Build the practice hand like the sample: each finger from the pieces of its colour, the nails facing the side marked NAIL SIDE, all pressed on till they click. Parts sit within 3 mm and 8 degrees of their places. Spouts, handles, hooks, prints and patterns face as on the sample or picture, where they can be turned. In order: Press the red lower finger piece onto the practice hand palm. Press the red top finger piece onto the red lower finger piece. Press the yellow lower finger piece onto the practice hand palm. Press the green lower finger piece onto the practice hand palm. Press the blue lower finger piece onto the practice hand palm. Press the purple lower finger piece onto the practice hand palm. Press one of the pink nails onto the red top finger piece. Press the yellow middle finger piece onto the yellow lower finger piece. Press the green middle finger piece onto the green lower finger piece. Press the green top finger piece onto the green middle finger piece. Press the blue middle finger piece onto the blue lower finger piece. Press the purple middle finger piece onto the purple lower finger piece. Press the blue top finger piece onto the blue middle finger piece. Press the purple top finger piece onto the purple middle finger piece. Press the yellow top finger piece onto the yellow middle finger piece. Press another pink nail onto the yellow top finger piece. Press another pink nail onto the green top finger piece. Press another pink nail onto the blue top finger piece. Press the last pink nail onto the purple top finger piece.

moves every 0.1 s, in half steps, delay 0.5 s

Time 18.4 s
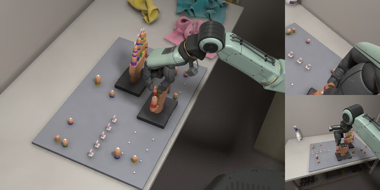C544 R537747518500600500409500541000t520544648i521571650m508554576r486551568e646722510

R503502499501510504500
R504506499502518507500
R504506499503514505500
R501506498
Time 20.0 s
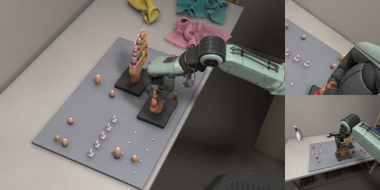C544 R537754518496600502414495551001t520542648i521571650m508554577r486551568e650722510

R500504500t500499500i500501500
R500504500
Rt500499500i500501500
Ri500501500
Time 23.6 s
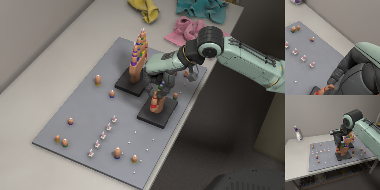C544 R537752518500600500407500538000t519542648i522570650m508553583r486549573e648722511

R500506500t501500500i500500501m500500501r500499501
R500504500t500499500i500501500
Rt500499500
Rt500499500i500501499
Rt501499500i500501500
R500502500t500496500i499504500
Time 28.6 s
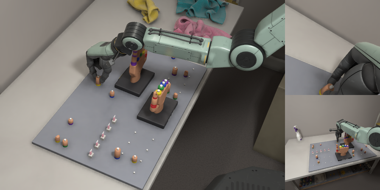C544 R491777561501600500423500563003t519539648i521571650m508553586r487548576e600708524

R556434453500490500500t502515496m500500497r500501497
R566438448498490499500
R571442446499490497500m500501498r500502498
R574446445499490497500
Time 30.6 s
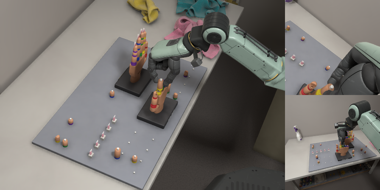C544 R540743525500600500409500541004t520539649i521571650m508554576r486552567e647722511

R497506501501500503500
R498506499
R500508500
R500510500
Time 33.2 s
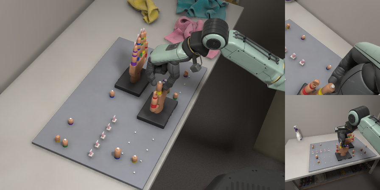C544 R540748525499600501409498541011t519534648i521575650m508554576r486552567e650722511

R513488530m500499505r500499504
R520508547m500500503r500499503
R526528561499500497500
R527544570
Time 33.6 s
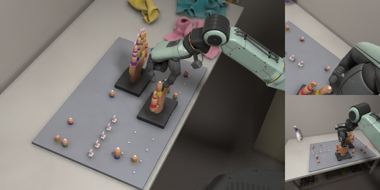C544 R540744525498600501409498541012t520534648i521578650m508553582r486550573e648722511

R526556572
R528564568
R525568563
R521566556
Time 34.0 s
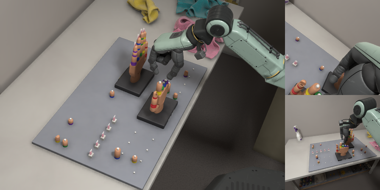C544 R542741531499600501409498541013t520533648i521579650m508552588r487549579e649722511

R516560546
R511550529501500498500
R508538515
R503522505
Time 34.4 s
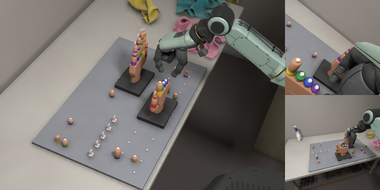C544 R548752547500600500409500541013t520533648i521579650m508552589r487548580e654722509

hold
hold
hold
R500514500
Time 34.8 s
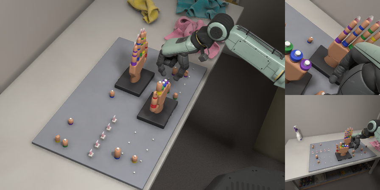C544 R552765557500600499409501541013t520533648i521579650m508552589r487548580e656722508

R500526500
R500530500
R500528500t500501500i500499500
R500522500t500504500i500496500
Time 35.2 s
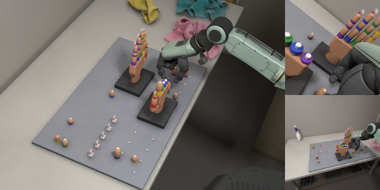C544 R553768557501600500409501541013t520533648i521579650m508552589r487548580e656722507

R500512500
Rt500504500i500496500
Rt500503500i501496500
R500500500t500503500i501496500
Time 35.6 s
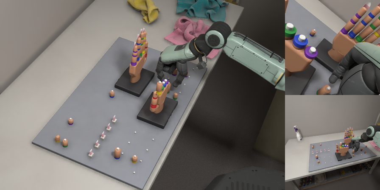C544 R553774557501600500409501541013t520533648i521579650m508552589r487548580e656722507

Rt500504500i501495500
Rt500502499i500498499
Rt501507498i501493498m500500498r500500497
Rt501512496i501488496m500500496r500500496
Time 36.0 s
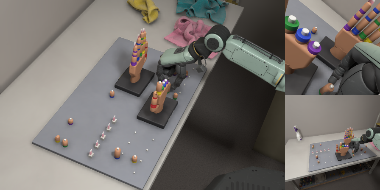C544 R553776557501600500409501541007t520537648i521574650m508552589r487548580e657722507

Rt501513496i502488496
R500498500t501513496i502487496m500500496r500500496
R500486500m500500496
R499470497m500500496r500500497
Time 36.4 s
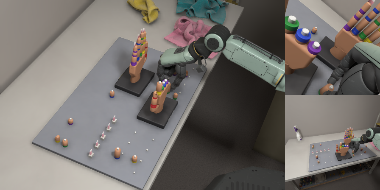C544 R553776557501600500409501541005t520538649i521572650m508552589r487548580e657722507

R496450492m500500496r500501497
R492434485
R489420475m500500496r500501497
R488412466
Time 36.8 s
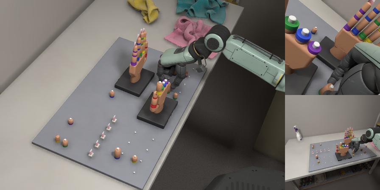C544 R553776557501600500409501541003t519540648i522571650m508553584r487549575e657722507

R484410461t502513497m500501497r500501497
R481412456
R479418449
R477424444500502500500r500501499
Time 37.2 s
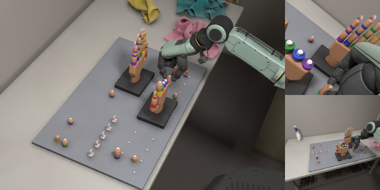C544 R552763555500600500409500541003t519540648i521571650m508553580r487549571e656722508

R478440440
R480458440498500499500
R483482450498498499500
R488502466
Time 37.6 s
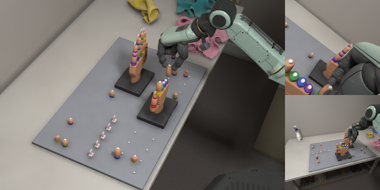C544 R548744546500600500409500541003t519540648i521571650m508554576r487550568e652722510

R494518481
R498522493
R500516500
hold
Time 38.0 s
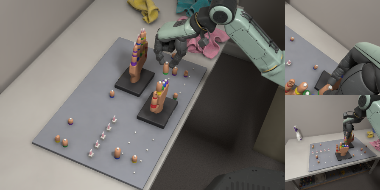C544 R543732533500600501409500542003t519540648i521571650m508554576r486551567e645722512

hold
hold
R502504501498498506500
R501508503497500509500
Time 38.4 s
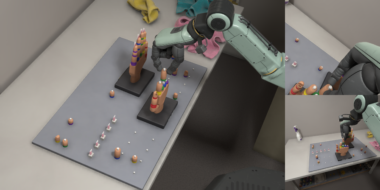C544 R542736530500600500409500541003t519540648i521571650m508554576r486551567e645722511

R501512503497500508500
R500518500
R500522500
R500522500
R500518500
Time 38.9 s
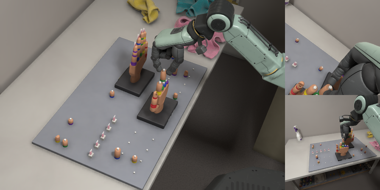C544 R542737530499600500409499541003t519540648i521571650m508554576r486551567e647722511

R501514498
R501514498
R500516500
R500520500
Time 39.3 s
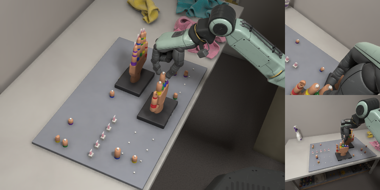C544 R542740530495600498409496541003t519540648i521571650m508554576r486551567e651722511

R500524500
R500524500t504512496
Rt501512496
hold
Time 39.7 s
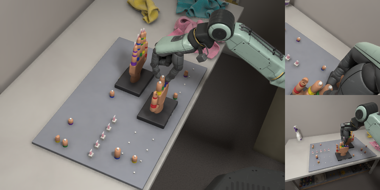C544 R542743530495600499409496541003t519540648i521571650m508554576r486551567e652722510

hold
R500512500t501510498i501491497
R500504500t500503499i500497499
R500504500501500498500t500499500i501500500
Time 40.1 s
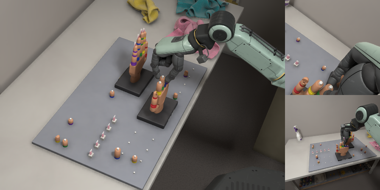C544 R542744530494600499409495541003t519540648i521571650m508554576r486551567e653722510

Ri500501500
hold
Rt500499500i499501500
Rt500497500i499503500
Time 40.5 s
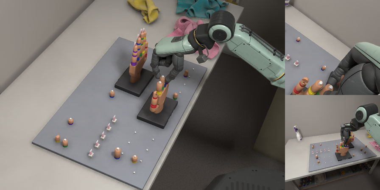C544 R542744530495600499409496541004t519539648i521571650m508554576r486551567e653722510

Rt500496500
R500498500t500499500i500501500
R500484500t501498500i500503500m500498504r500498505
R499470497i500503500m500497506r500499506
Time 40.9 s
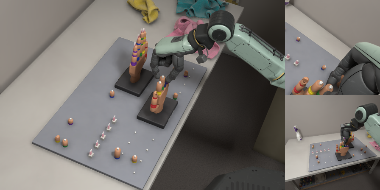C544 R542744530495600499409496541006t519538648i521573650m508554576r486551567e652722510

R494468487t500499501m500499508r500500508
R486476474501500498500t500499501r500499507
R473486455501498498500m500500503
R462498437501498498500i499501500m500500503r500498503
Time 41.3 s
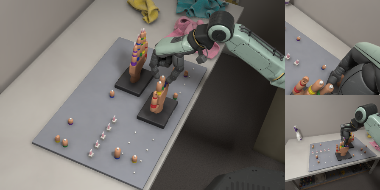C544 R542744530495600499409496541010t519535648i521575650m508554576r486551567e653722510

R456512424r500499502
R452526418499500497500m500500503
R450538418499500497500
R448548421501502498500m500501502
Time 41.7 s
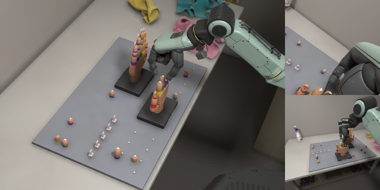C544 R540738526496600499409496541012t519533649i521578650m508552585r487549577e649722511

R449554426501502498500
R450558428
R451560431498500499500
R455560432
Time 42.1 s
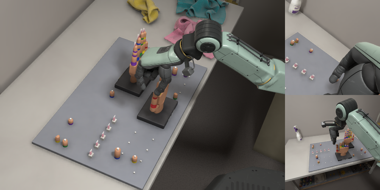C544 R530742509497600499408498540013t519533649i520580650m508551588r487548579e640722510

R460558442
R469554456500498500500
R481544475
R493532489
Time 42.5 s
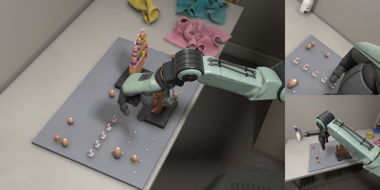C544 R519754493500600500409499541013t519533649i520580650m508552589r487548580e630720505

R500518500
hold
hold
hold
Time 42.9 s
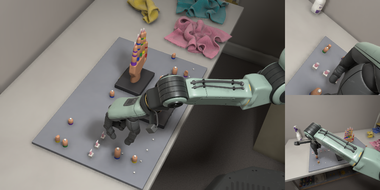C544 R511766481501600501409500541013t519533649i520580650m508552589r487548580e622718501

R500512500
R500524500
R502530501
R500528500t500502500i500498500
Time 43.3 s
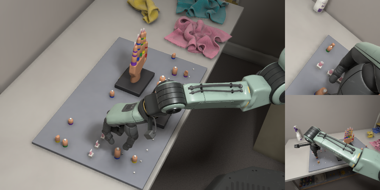C544 R511769480500600500409500540013t519533649i520580650m508552589r487548580e621717500

R500520500t500506500i501495500
R500510500
Rt500505500i501495500
R499502502t500505500i500495500
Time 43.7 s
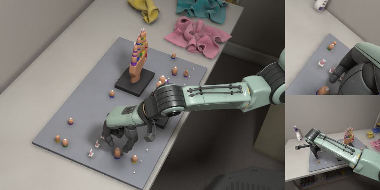C544 R511773480500600500409500541013t519533649i520580650m508552589r487548580e621717500

Rt500505500i500495500
R500500500t500505499i500496499
Rt501510497i501491497m500500497r500500497
Rt502514495i502487495m500500496r500500496
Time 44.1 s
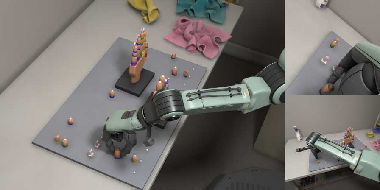C544 R511777480500600500409500540006t520538649i521575650m508552589r487548580e621718500

hold
Rt502515495i503485495m500500496r500500496
R500498500m500500496
R501486503m500500496r500500497
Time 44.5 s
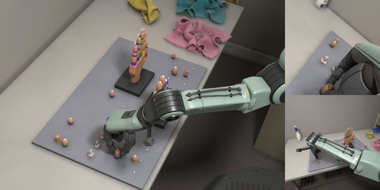C544 R511776481500600500409500540003t519540649i521573651m508552589r487548580e621718500

R503470505m500500496r500501497
R511456518
R520444534m500500496r500501497
R528434549
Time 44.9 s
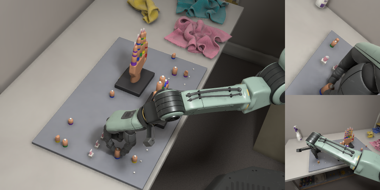C544 R511777481500600500409500540002t519541649i522572650m508553584r487548574e622718500

R533430558m500501497r500501498
R536430563
R537432565r500502499
R539434566
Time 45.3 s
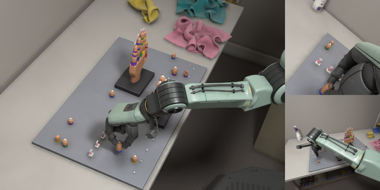C544 R512769483500600500409500541002t519541648i522572650m509553579r487549571e623718501

R540434568
R542438569
R543440572
R545446574
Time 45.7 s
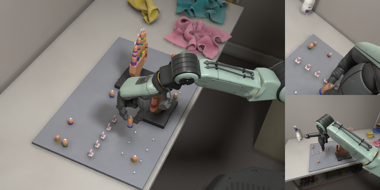C544 R520754496499600500409500540003t519541648i522572650m509554576r487550569e630720505

R547452575
R547464575
R546480570
R540500556
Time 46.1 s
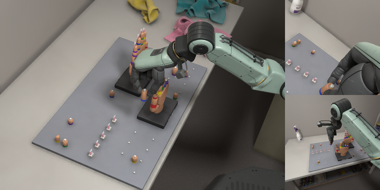C544 R529740511499600500409499540003t519541648i522572650m509554576r487552568e635721509

R529514539
R516524522
R504524508
R502516501
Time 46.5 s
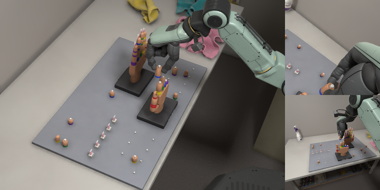C544 R539730527499600500409500540003t519541648i522572650m509554576r487552568e639722511

R500506500t503515496i501486496r500500499
hold
hold
R500512500
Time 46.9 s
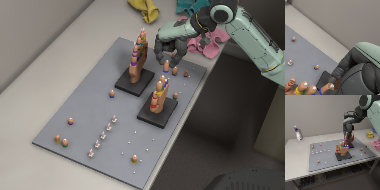C544 R545734535500600500409500540003t519541648i522572650m509554576r487552568e645722512

R500524500501500503500
R501530498
R503530499501500503500
R502530501
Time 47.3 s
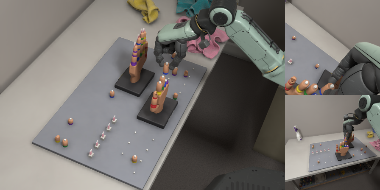C544 R545735535500600500409500541002t520542649i521573650m509554576r487552567e646722511

R500528500501502503500
R500522500
R500514500
R500514500
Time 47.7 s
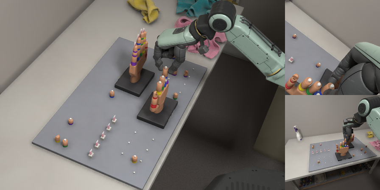C544 R545740534499600501409499540002t520542649i521573650m509554576r487552567e649722511

R500516500
R502520501
R502524501
R500524500
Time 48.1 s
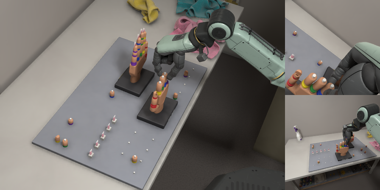C544 R545746535498600501409497541002t520542649i521573650m509554576r487552567e653722510

Rt501514495
hold
hold
R500512500t501511497i502489497
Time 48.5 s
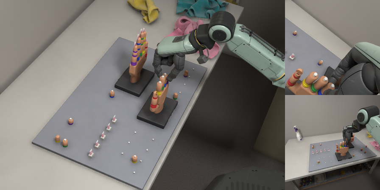C544 R545747534497600502409496541002t520542649i521573650m509554576r487552567e654722510

R500504500t500504499i500496499
R500504500t500500501i500501500
Rt501500500
Rt501500500i500501500
Rt500499500i500501500
Rt500497500i500503500
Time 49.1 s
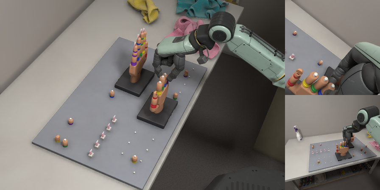C544 R545747534497600502409496541003t519541648i521572650m509554576r487552567e654722510

R500502500t500495500i499505500m500499503r500499504
Rt500495500m500500505r500498506
Rt500497500i499502500m500497507r500499506
R500494500m499499508r500499507
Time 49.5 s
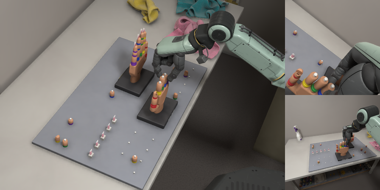C544 R545747534497600502409497541005t519539649i521574650m509554576r487552567e654722510

R500480500i500499500m499500505r500499506
R500468500i500500499m500502504r500499505
R501458503m500500503
R502462511m500500503
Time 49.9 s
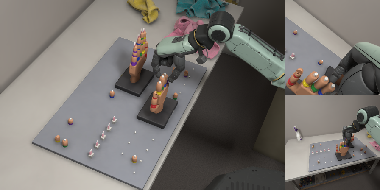C544 R545747534498600502409497541012t519535649i520579650m509553578r487550571e654722510

R508478528498504499500i500500501m500500503
R516500547499506497500
R522520566501506498500
R524536578501506498500
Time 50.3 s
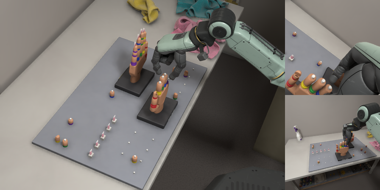C544 R545743534498600502409497541012t519534649i520579650m508552586r487549578e652722510

R528548581498506499500
R529554584500506500500
R527558583503506499500
R526560580501506498500
